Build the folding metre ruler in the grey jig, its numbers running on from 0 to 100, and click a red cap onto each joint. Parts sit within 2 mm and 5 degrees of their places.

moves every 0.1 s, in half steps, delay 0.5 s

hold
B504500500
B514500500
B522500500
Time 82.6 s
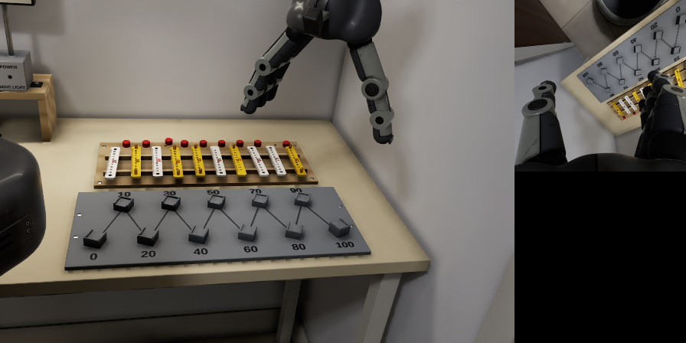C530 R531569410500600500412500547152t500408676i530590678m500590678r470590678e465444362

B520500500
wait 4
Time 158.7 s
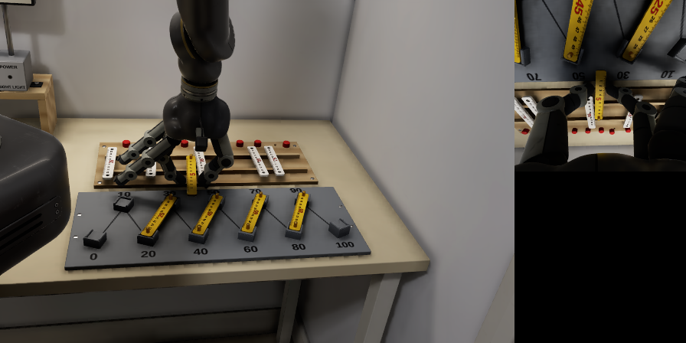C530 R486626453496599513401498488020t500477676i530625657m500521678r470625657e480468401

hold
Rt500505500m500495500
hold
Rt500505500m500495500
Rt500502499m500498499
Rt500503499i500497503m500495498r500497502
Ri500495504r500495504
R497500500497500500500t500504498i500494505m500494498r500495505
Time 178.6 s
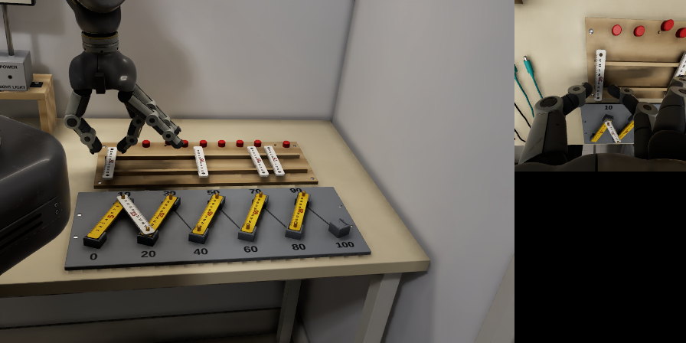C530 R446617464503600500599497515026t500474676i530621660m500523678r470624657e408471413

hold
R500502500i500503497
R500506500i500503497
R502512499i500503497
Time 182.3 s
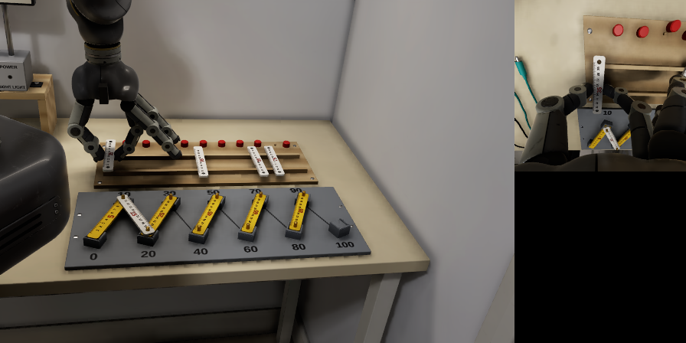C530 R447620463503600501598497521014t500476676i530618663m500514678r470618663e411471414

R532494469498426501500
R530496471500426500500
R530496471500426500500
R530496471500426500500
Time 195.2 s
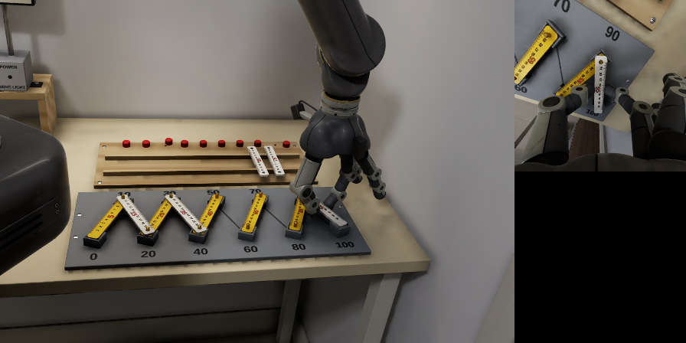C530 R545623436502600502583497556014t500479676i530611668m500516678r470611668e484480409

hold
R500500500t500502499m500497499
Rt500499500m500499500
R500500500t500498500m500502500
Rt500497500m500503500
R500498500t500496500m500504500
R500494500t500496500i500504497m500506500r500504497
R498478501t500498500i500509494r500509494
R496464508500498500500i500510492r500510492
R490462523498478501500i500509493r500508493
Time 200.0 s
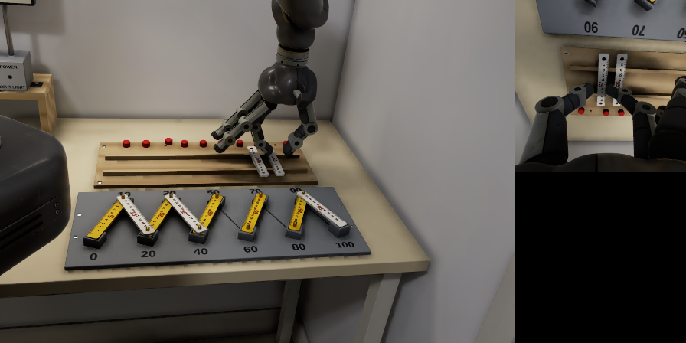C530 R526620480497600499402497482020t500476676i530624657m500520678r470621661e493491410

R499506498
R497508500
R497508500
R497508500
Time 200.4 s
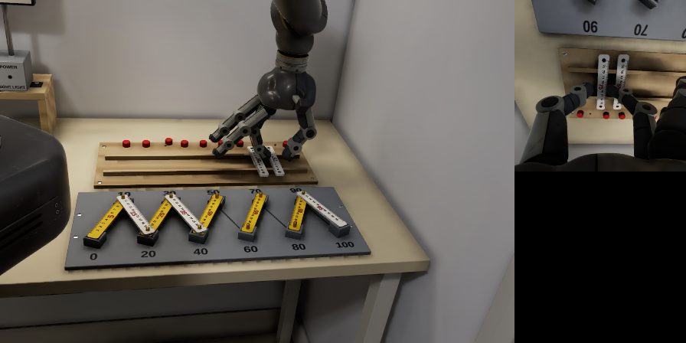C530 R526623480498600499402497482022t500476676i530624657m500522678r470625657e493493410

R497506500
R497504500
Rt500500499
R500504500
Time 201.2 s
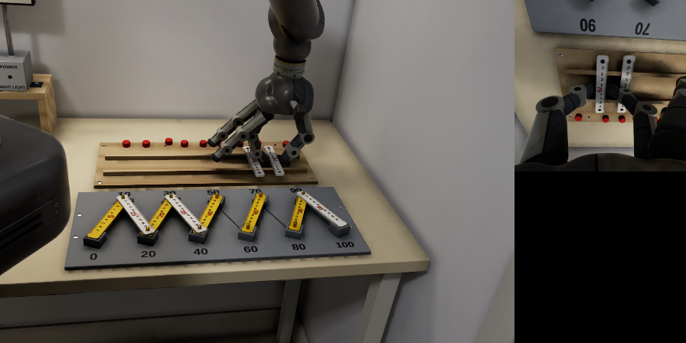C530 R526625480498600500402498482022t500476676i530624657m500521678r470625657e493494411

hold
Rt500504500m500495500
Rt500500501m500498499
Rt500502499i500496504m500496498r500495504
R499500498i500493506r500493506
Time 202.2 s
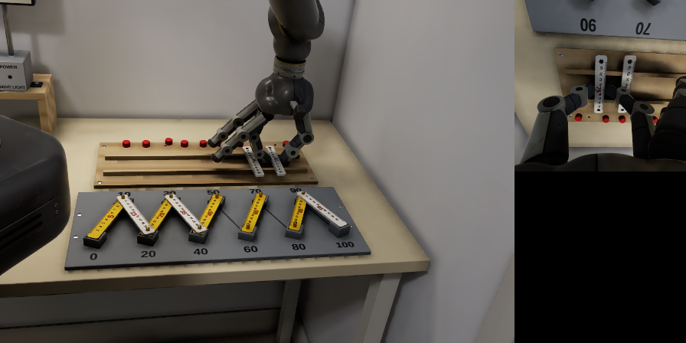C530 R526625480498600500402498482015t500479676i530624658m500517678r470624658e493494411

R499480450498568501500i500497502r500498502
R499488450498574501500
R500492452500576500500
R500492452500574500500i500498501
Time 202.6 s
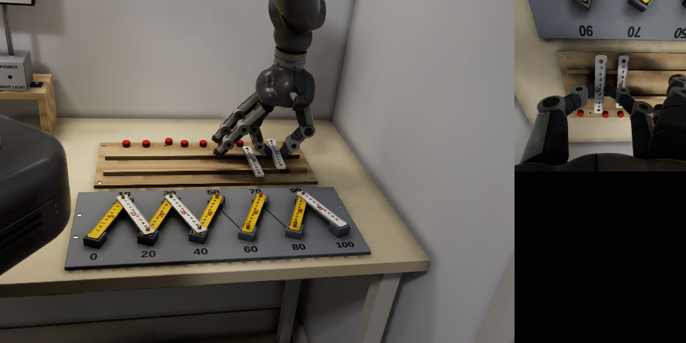C530 R525619477498600500401498489015t500479676i530617664m500517678r470614665e492489408

R498494453498572501500r500500499e475474497
R498498456498574501500
R498498456500574500500r500499500
R499500454500574500500
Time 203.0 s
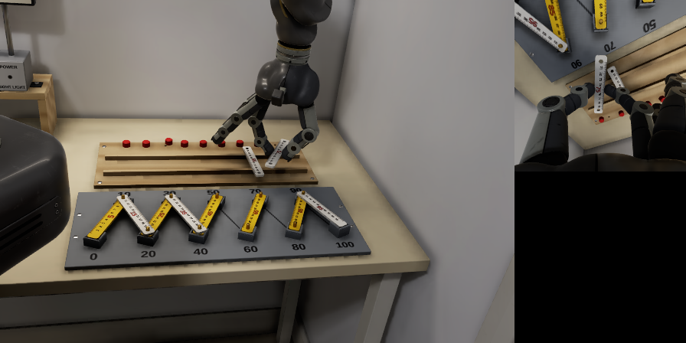C530 R525614467498600501408498539015t500479676i530613667m500517678r470612667e488478404

R499500454498574501500
R499502457498574501500
R500502459499574498500
R499504460499574498500
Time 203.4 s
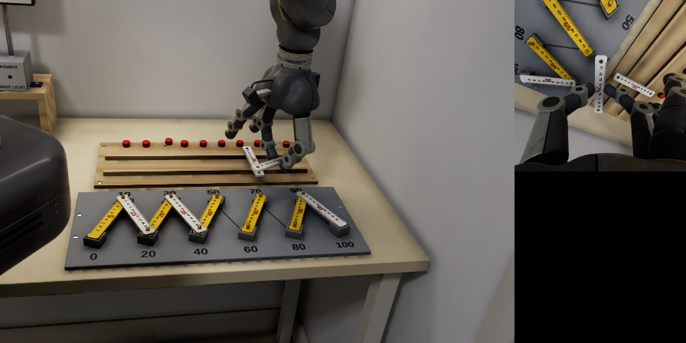C530 R525613456499600502444498583014t500479676i530611668m500517678r470610668e483472403

R497506461500574500500
R498508463500574500500
R500510464500572500500e477502516
R500512472500562500500
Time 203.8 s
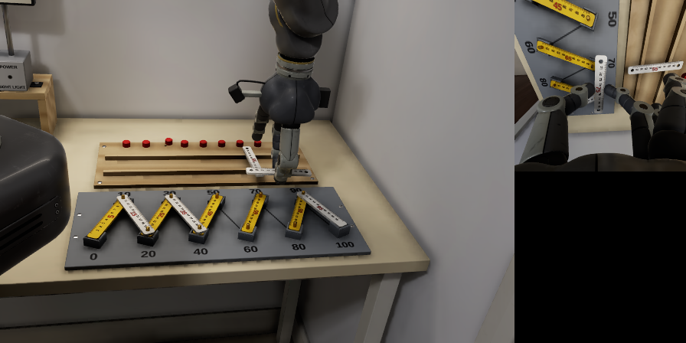C530 R525613445500600502506498600014t500479676i530611668m500517678r470610668e477467402

R499514480500550500500
R499518486498532501500
R498520491498516501500
R499514498
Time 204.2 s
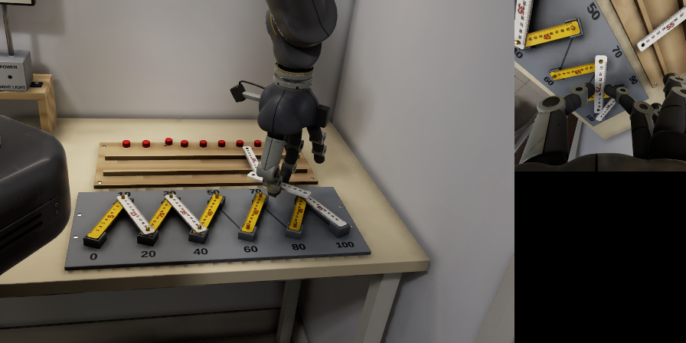C530 R525615437502600502559497580014t500479676i530611668m500517678r470610668e473467404

R500506500
R500502500502500499500
hold
hold
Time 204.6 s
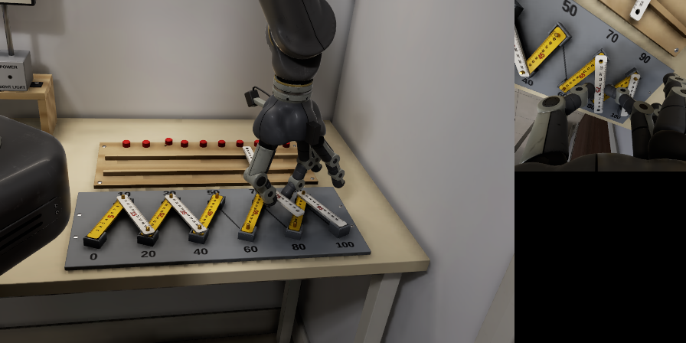C530 R525618433502600501582498558014t500479676i530611668m500517678r470610668e472468407

hold
R503502500
R503506500
R502508499
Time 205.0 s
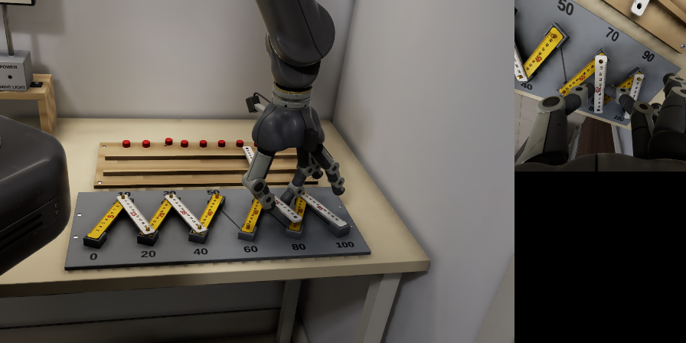C530 R524620432502600501583498555014t500479676i530611668m500517678r470610668e473469407

R500510500
R500510500
R500510500
R500508500
R500508500
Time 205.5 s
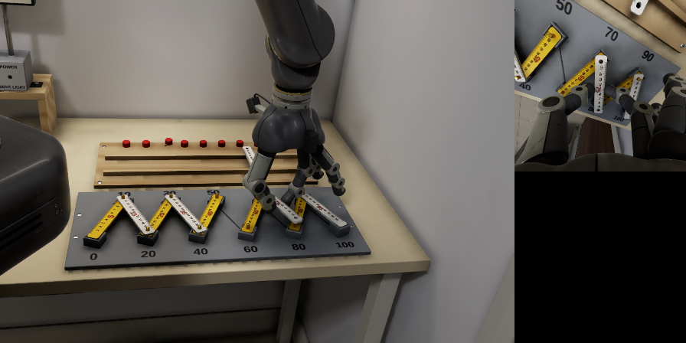C530 R525621433502600502583497555014t500479676i530611668m500517678r470610668e473470407

R500506500
R500504500
hold
hold
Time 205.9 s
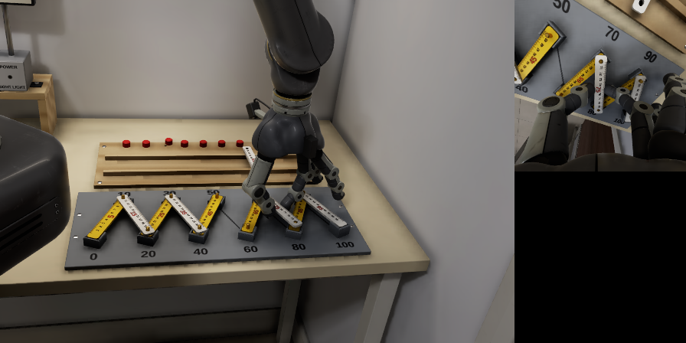C530 R525623433502600501583498555014t500479676i530611668m500517678r470610668e474472408

Rm500497499
R499500498t500501500m500499500
Rt500499500m500501500
R500500500t500498500m500502500
R500498500t500496500m500503500
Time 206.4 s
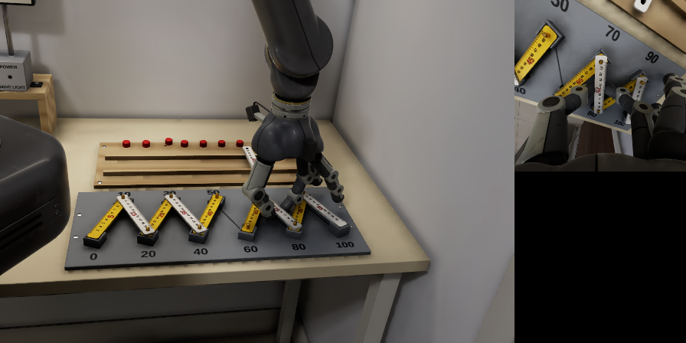C530 R525624432502600502583497556016t500478676i530611668m500518679r470610668e475472408

R500494500t500495500m500504500
R500482503t500497500i500504497m500505500r500504497
R499468508t500499500i500508494r500509494
R494460528500504500500i500508494r500509494
R489460550498508501500i500508494r500508494
R482470573498514501500i500506495r500506495
R479484586499518498500i500505496
R478492591499520498500r500503497
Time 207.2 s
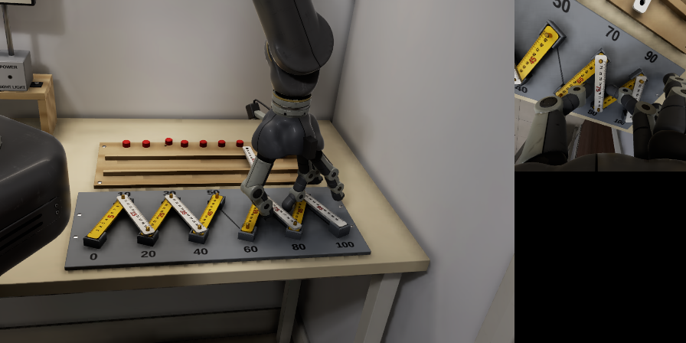C530 R525621433502600502583497556025t500474676i530613666m500522678r470612666e473470407

R478498594500520500500
R478504594500520500500
R479508589500522500500
R481514576502520499500r500501500
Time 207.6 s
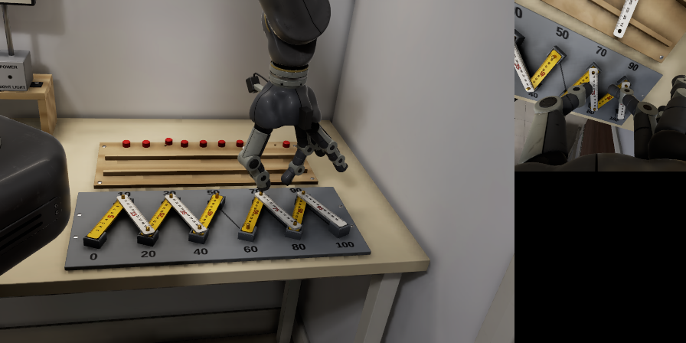C530 R522614443502600501587498550026t500474676i530621660m500524678r470621660e466469410

R488518558502516499500
R493520533503510500500
R497520515
R499514506
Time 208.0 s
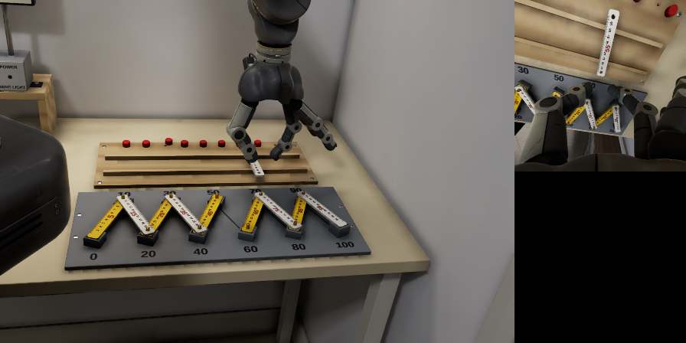C530 R518613463502600500593498536026t500474676i530624657m500524678r470624657e458477420

R501506502
hold
hold
hold
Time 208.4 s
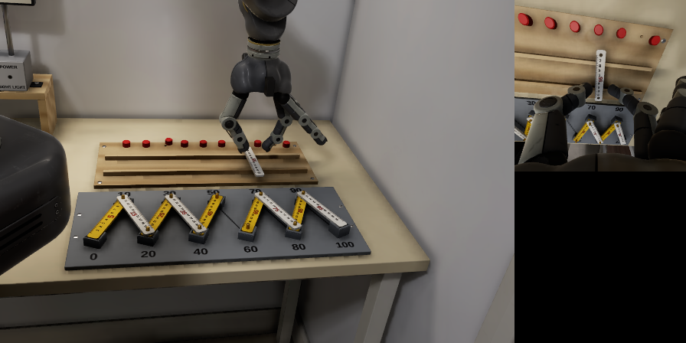C530 R515617476502600500597498524026t500474676i530624657m500524678r470625657e455486426

R499506498
R500512497
R500518497
R500520500
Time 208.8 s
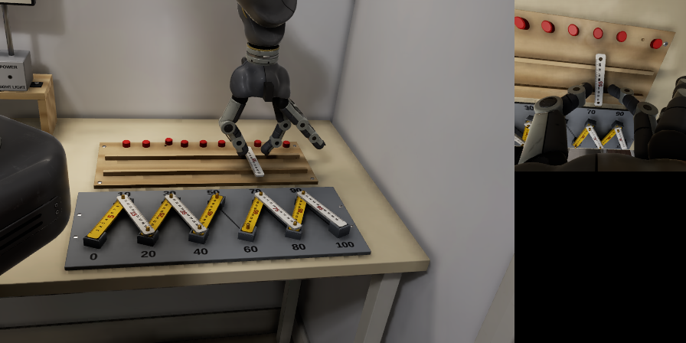C530 R515619477502600501597498524026t500474676i530624657m500524678r470625657e456487426

R500520500
R500516500
R500512500
R500508500
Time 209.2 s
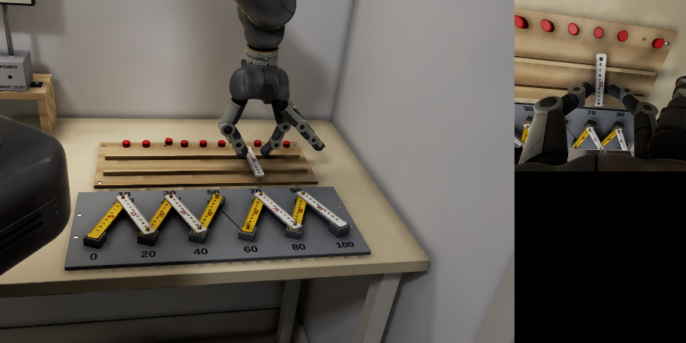C530 R514620477502600501597498524026t500474676i530624657m500524678r470625657e456488427

hold
hold
Rt500505500m500494499
hold
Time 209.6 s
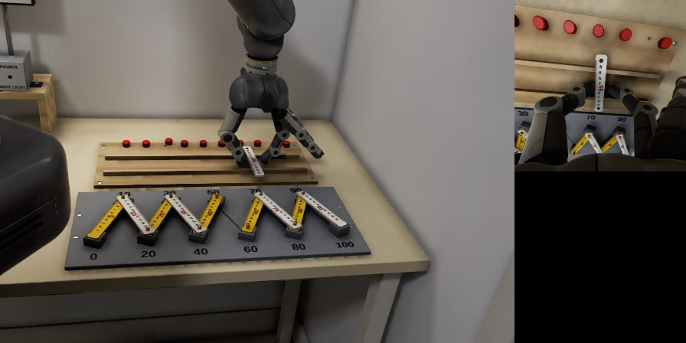C530 R515625477502600501597498524026t500474676i530624657m500524678r470625657e457491428

Rm500494500
Rt500505500m500495500
Rt500505500m500495500
Rt500501500m500498499
Rt500502499i500496504m500495498r500497502
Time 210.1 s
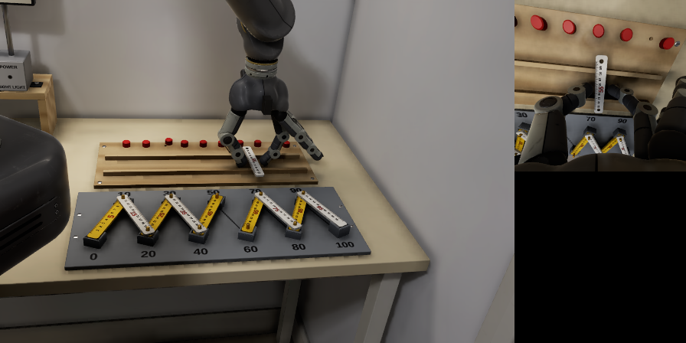C530 R514625477502600501597498524025t500475676i530624657m500523678r470625657e457491428

Ri500493506r500495504
R500494497t500504499m500494499r500493506
R499476496r500493506
R497462487499490498500i500496503r500492506
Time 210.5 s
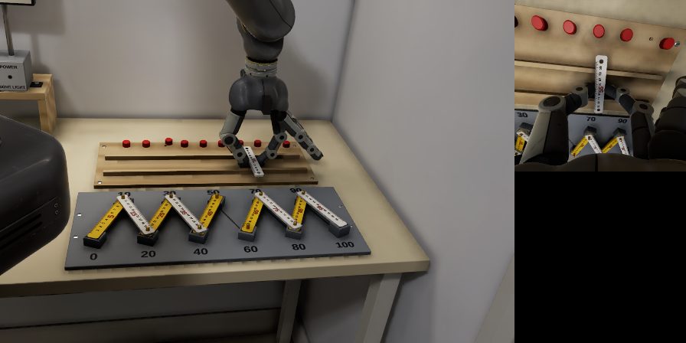C530 R514625477502600501597498524015t500479676i530624657m500517679r470625657e457491428

R494458474500472500500i500495503m500495498r500496503
R493466462500452500500e505450471
R495476458500436500500i500496503r500497501
R492484461498428501500
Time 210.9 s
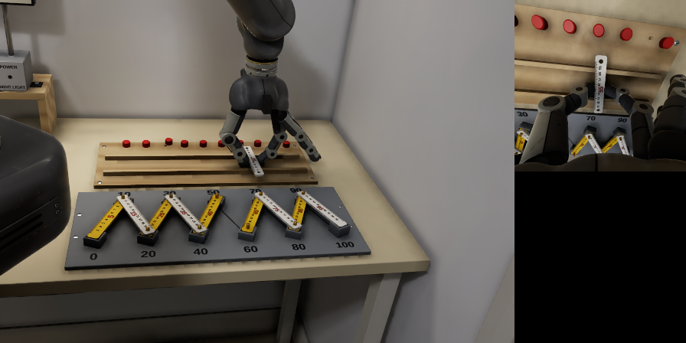C530 R514624477502600501597498524014t500479676i530618663m500516678r470619662e457491428

R493488462498428501500
R493492462500428500500
R491494463500428500500
R493496465498428501500
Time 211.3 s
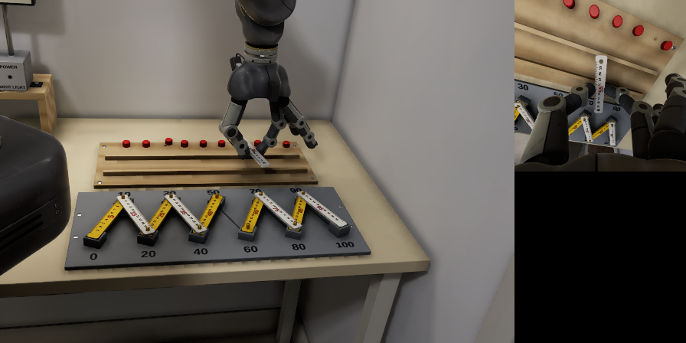C530 R513616469502600502583497555014t500479676i530613666m500516679r470613666e458478421

R495496465498428501500
R494498464500428500500
R493498462500428500500
R494498464498428501500
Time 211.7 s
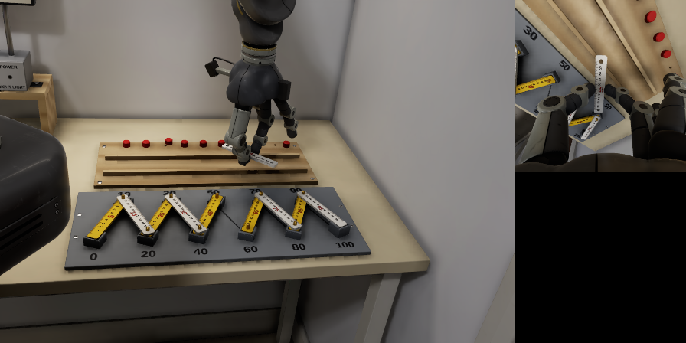C530 R511614461501600503541497591014t500479676i530611668m500517679r470610667e464471412

R494500467498428501500
R494500467500430500500
R494500467500430500500
R494502467500428500500
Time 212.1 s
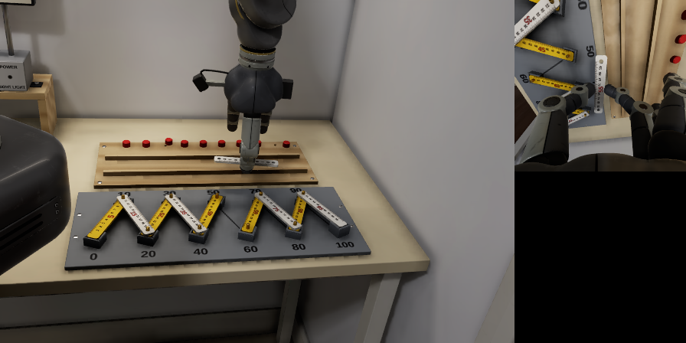C530 R510613454500600503493497600014t500479676i530611668m500517679r470610667e470467406

R494502467500428500500e520492474
R493502469500428500500e517492476
R493502469500428500500
R493506469498428501500
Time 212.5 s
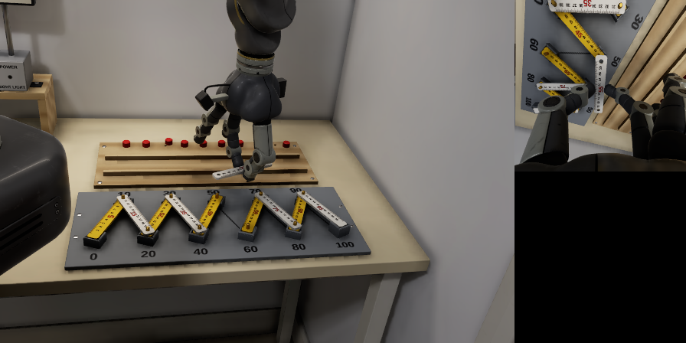C530 R509613446499600502441497581014t500479676i530611668m500517679r470610667e476464399

R495506471498430501500
R494508474500430500500
R496508475500428500500
R494510477500434500500
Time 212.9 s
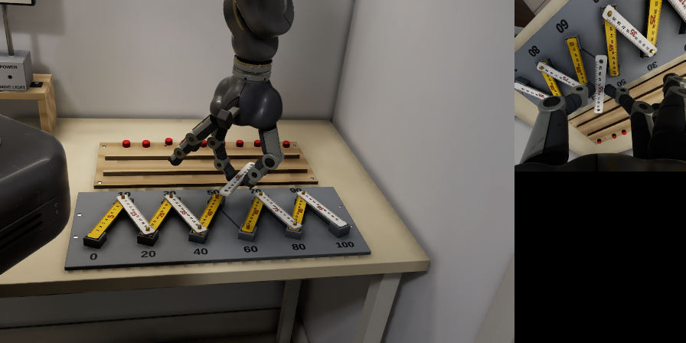C530 R507614439498600501407498536014t500479676i530611668m500517679r470610667e481462393

R496512483500446500500
R497514487500462500500
R498516491500478500500
R499516496500490500500
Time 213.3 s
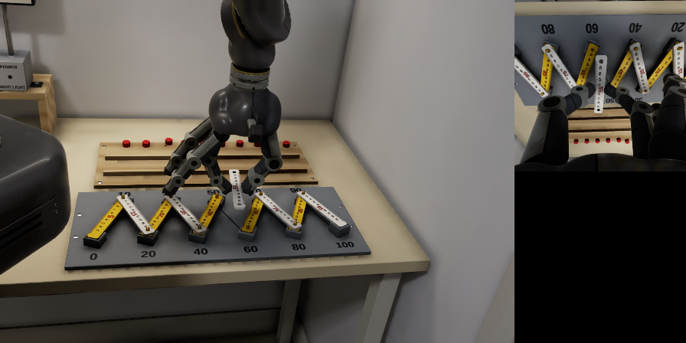C530 R506615433498600500402498481014t500479676i530611668m500517679r470610667e486461387

R499510498
R500504500
hold
hold
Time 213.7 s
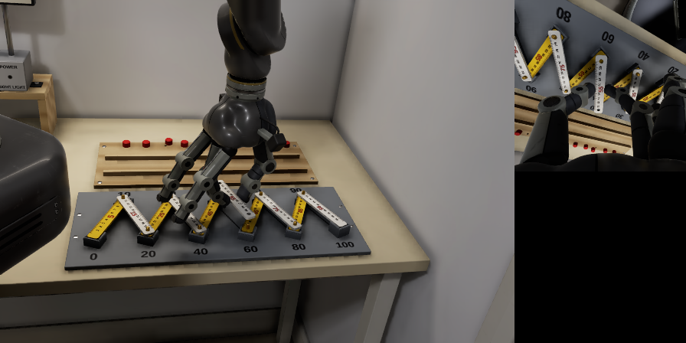C530 R505618429498600499415498447014t500479676i530611668m500517679r470610667e490462384

R500502500
R499506498
R499508498
R500508500
R501508502
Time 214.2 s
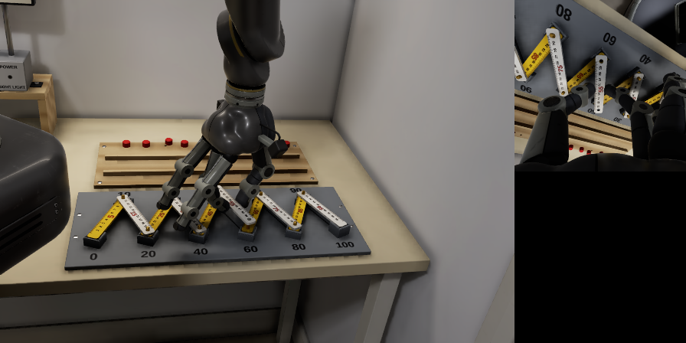C530 R505620429498600499417497445014t500479676i530611668m500517679r470610667e491464385

R500510500
R500510500
R500508500
R500506500
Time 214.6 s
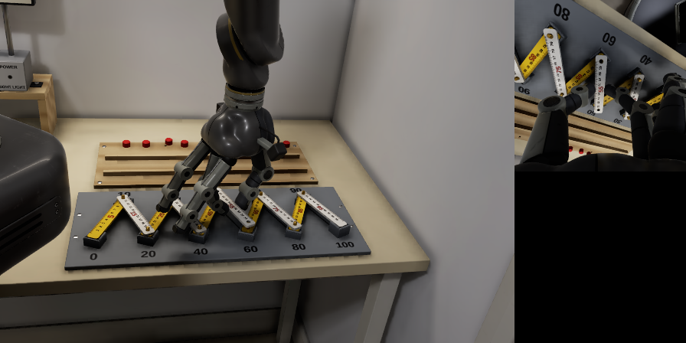C530 R505622429498600499417497445014t500479676i530611668m500517679r470610667e491465386

hold
R499502498
hold
hold
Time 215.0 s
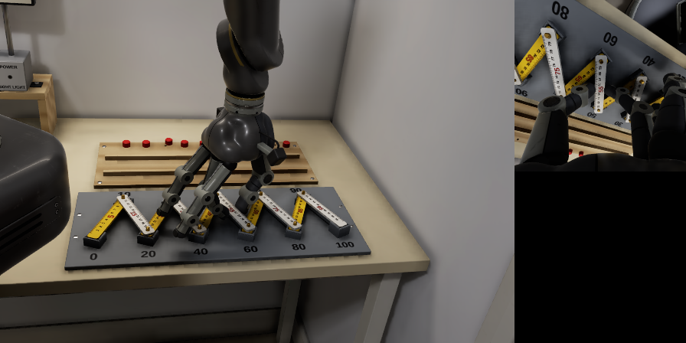C530 R505623429498600499417497445014t500479676i530611668m500517679r470610667e492466387

hold
R500500500t500502499m500497499
Rt500499500m500499500
R500500500t500498500m500501500
Rt500497500m500503500
R500498500t500496500m500504500
R500494500t500496500i500504497m500506500r500504498
R500486500t500498500i500508494r500508495
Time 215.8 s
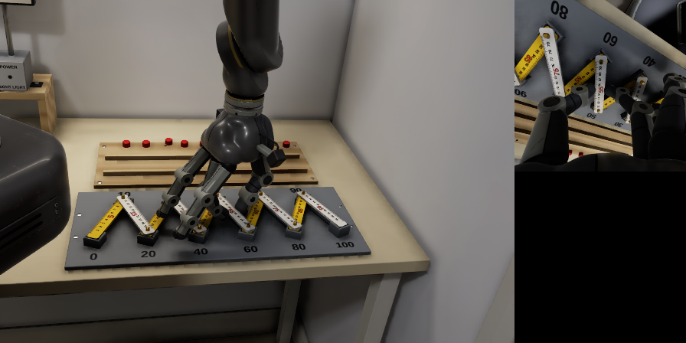C530 R505624429498600499417498445015t500478676i530611668m500517679r470610667e492466387

R500478500i500510492r500509494
R500474500i500509493r500508493
R500472500i500506495r500506495
R500478500i500503497
R500488500i500501499r500503498
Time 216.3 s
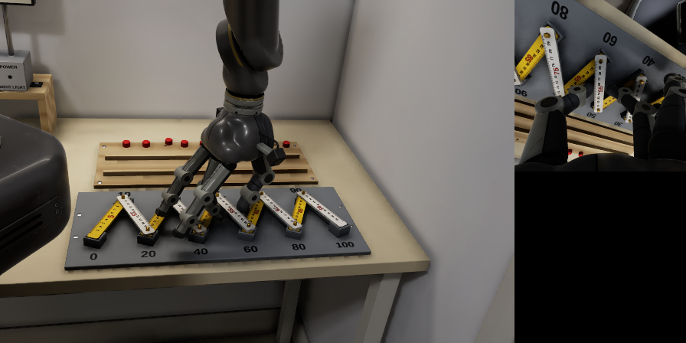C530 R505623429498600499417498445024t500475676i530613666m500522678r470613666e492466387

R501494502i500504496
R500498500i500503497
Ri500504496
hold
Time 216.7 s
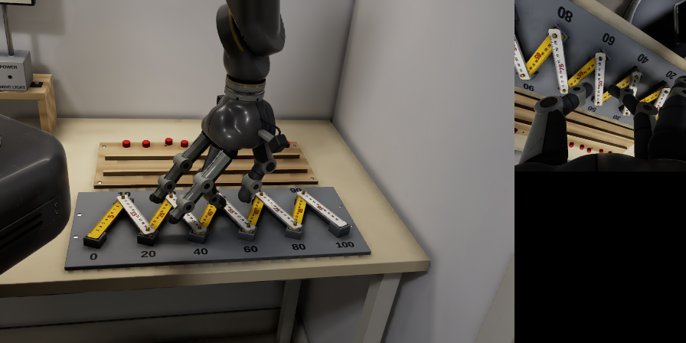C530 R505617429498600499417498445026t500474676i530622659m500524679r470623658e490462383

hold
Rt500490503m500509502
Rt500469507m500531506
Rt500448504m500550503
Rt500444497m500550498
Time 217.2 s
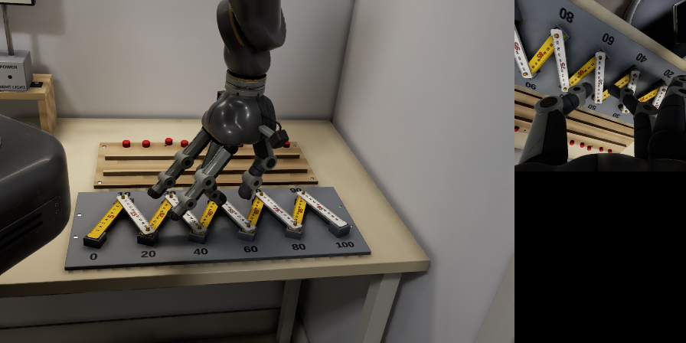C530 R505616429498600499417498445026t500474676i530621660m500524679r470625657e490461383

Rt500462494m500537494
Rt500479494
Rt500489496
hold
R498500501t500502499i500503497m500497499
